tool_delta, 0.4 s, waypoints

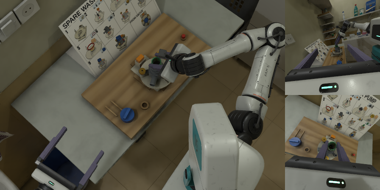R 19 1294 629, -44 78 44, 50 -19 85, 36. L -216 1165 287, 52 7 85, 84 9 -53, 128. Camera 1493, -2 93 36, 100 2 0

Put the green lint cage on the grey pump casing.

R499494501500500500466 L500500500500500500500
